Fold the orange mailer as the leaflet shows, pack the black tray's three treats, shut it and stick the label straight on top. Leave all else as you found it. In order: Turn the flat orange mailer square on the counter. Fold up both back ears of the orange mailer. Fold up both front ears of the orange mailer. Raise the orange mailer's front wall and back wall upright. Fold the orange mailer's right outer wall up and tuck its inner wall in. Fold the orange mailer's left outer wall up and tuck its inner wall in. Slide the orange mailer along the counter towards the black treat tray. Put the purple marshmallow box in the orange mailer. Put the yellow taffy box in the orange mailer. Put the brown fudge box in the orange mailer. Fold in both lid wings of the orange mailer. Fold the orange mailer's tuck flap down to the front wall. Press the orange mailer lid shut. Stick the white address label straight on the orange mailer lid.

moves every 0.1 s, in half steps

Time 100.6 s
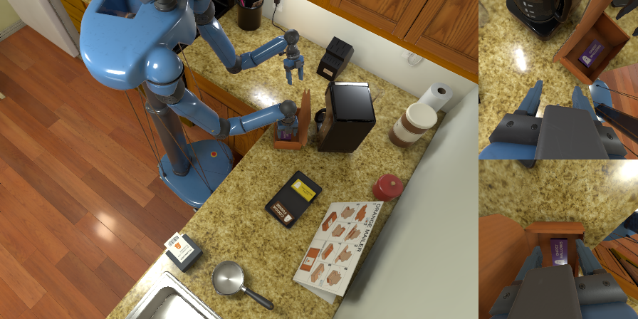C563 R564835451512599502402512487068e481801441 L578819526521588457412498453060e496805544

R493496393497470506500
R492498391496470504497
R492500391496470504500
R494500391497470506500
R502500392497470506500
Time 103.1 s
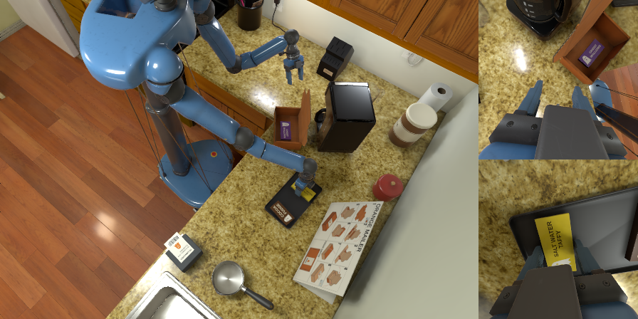C563 R583861390507599492430500429064e505778416 L578819527521588457412498453060e496805544

R500500500500500500497
hold
hold
hold
hold
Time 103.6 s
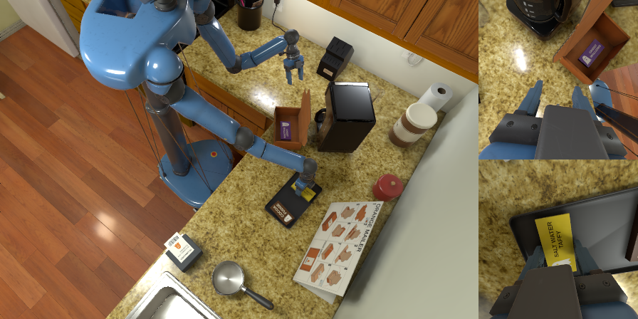C563 R583861390507599492430500429061e505778416 L578819527521588457412498453060e496805544

R499498499500500500497
hold
R500500500500500500497
hold
R499500501500500500497
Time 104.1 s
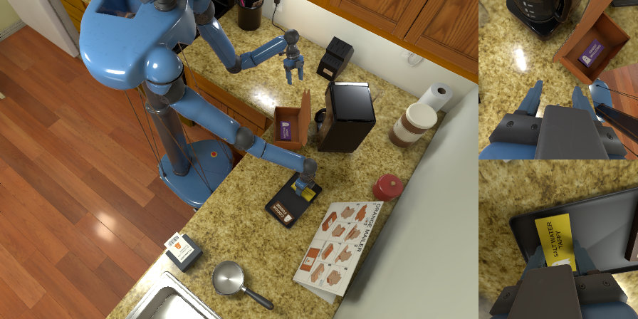C563 R583860389507599492430500429056e505778415 L578819527521588457412498453060e496805544

hold
hold
hold
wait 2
R499458501
R493416505501502499500
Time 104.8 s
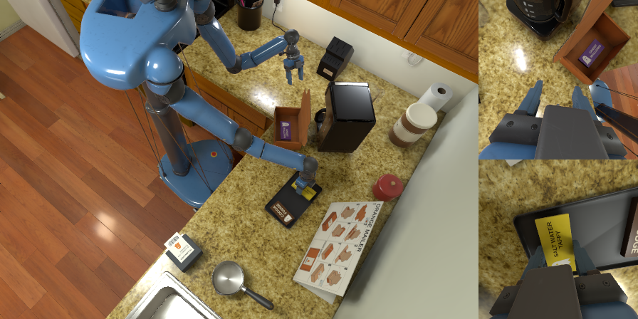C563 R582854390508599492430500429055e503780416 L578819527521588457412498453060e496805544

R479400514503510497500
R460406526504520498500
R439422539506524497500
R426444551506524497500
R430470569506526497500
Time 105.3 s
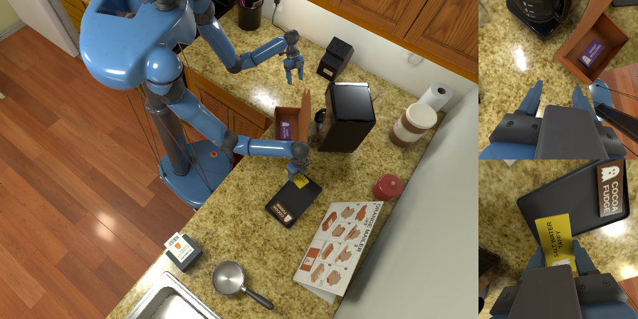C563 R568834400510599495418505443055e489794421 L578819527521588457412498453060e496805544

R447488590506526497500
R466498602506526497500
R484500608506526497500
R496500611506526497500
R503500612506524497500
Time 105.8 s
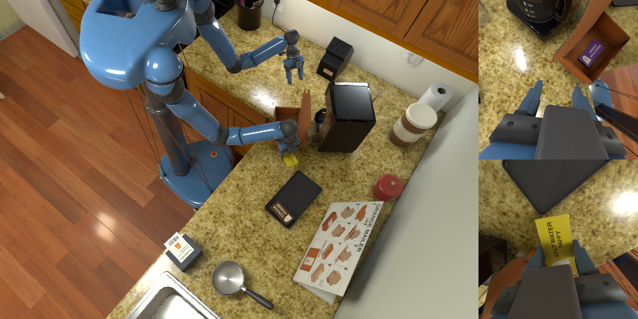C563 R562834428512599496407510466055e480802433 L578819527521588457412498453060e496805544

R506500609506524497500
R506500609506526497500
R506504609507526495500
R506506609507524495500
R506508609506524497500
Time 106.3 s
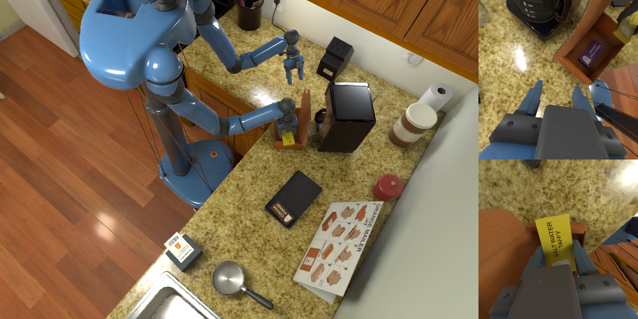C563 R564835458515599498402515489055e480801443 L578819527521588457412498453060e496805544

R506512606506524497500
R508526589501520501500
R511542568496516510500
R513558539492510517500
R515570516488504522500
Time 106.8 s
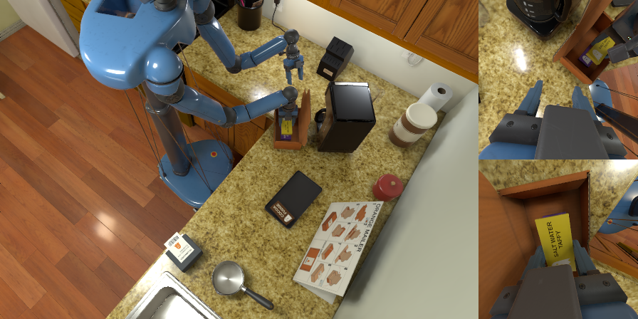C563 R567847477506600492400506504055e487795453 L578819527521588457412498453060e496805544

R510564504491502516500
R504550498498500509500
R499532499
R499516499500500500513
hold
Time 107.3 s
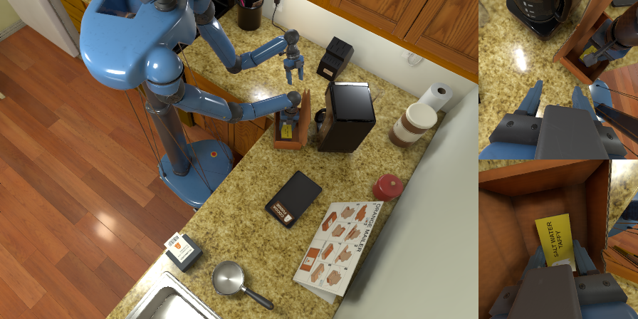C563 R568857477499599489400500504055e494789456 L578819527521588457412498453060e496805544

R500502500
hold
R500500500
hold
hold
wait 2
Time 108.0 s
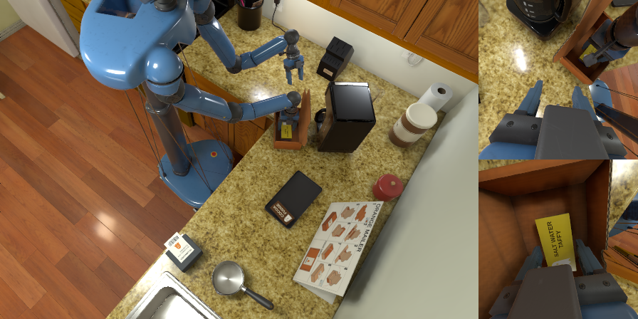C563 R568857477500599489400500504068e494789456 L578819527521588457412498453060e496805544

hold
hold
R499500499
hold
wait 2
R499464499510500495500
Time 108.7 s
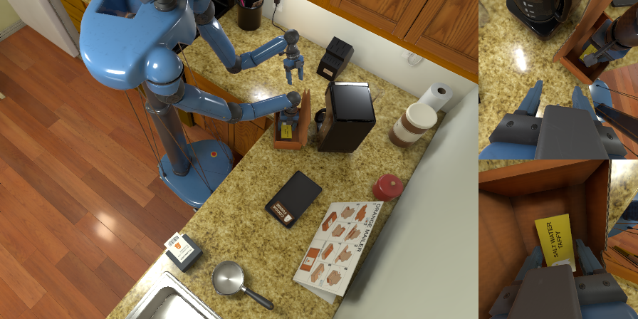C563 R568856477500600490400500504068e493790456 L578819527521588457412498453060e496805544

R496430496519498491500
R487420496515498481500
R481424494506500476500
R480440460502500483500
R483462421500496494500
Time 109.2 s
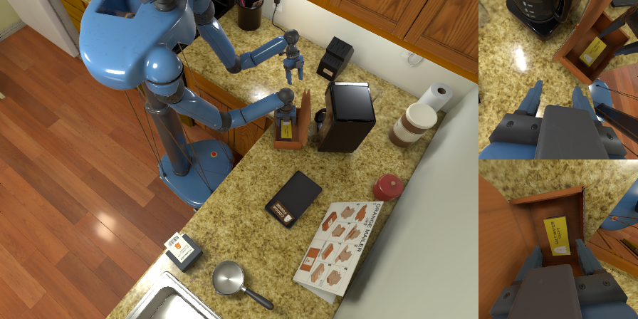C563 R564837470516599500401516503068e482799450 L578818527521588457412498453060e496805544

R485478399499490501500
R487486393499482504500
R486492392497478506500
R486494392496478504497
R485496393497480506500
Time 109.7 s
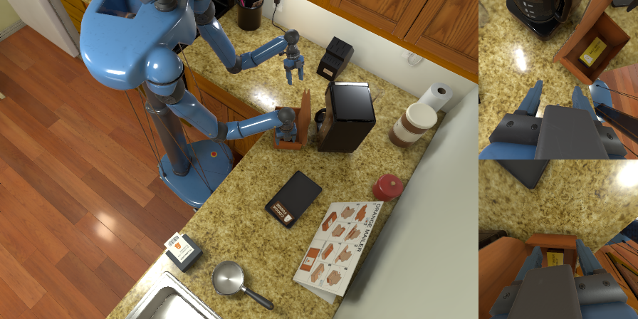C563 R560835441512599501402512486067e478803438 L578819526521588457412498453060e496805544

R483498395497480506500
R485500393499478504500
R486500392497478503500
R486500392496478504500
R485500393497478506500
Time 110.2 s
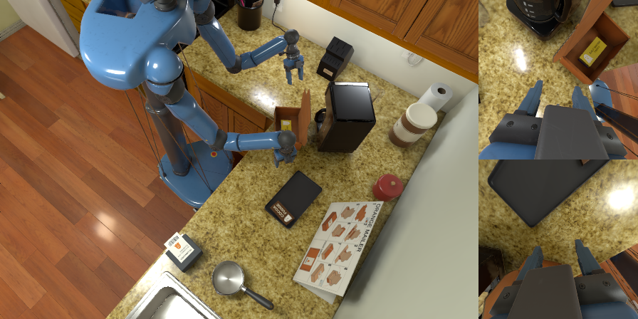C563 R556835411507600501406507465065e478802428 L578819527521588457412498453060e496805544

R485502393497478506500
R486506394497478503500
R486512394497480503500
R485518396497480506500
R485526396497478506500
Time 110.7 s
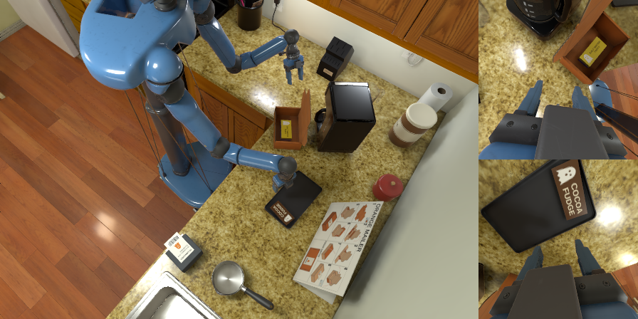C563 R552838382503600501415503447065e480799416 L578819527521588457412498453060e496805544

R486532400497478503500
R488532418497482503500
R491526440497486503500
R494516465
R498504485
